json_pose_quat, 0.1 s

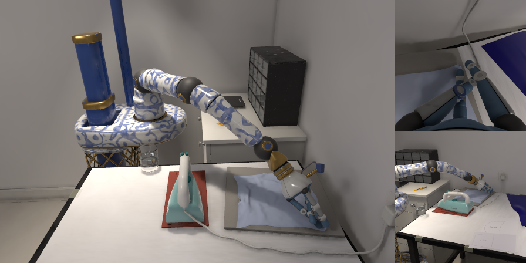R 627 -604 41, 53 -59 -61, -74 -68 1, 29, tips 0 34 130, 13 13 156, -14 7 155. Camera 286 -1172 618, 0 90 -45, 100 -1 -4
{"arm": {"position": [0.627, -0.604, 0.041], "rotation": [0.181, 0.822, -0.358, 0.404], "gripper": 0.029, "thumb": [0.000, 0.034, 0.130], "index": [0.013, 0.013, 0.156], "middle": [-0.014, 0.007, 0.155]}}

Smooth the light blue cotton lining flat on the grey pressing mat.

{"arm": {"position": [0.630, -0.612, 0.041], "rotation": [0.183, 0.819, -0.357, 0.410], "gripper": 0.032, "index": [0.013, 0.013, 0.155], "middle": [-0.022, 0.011, 0.156]}}
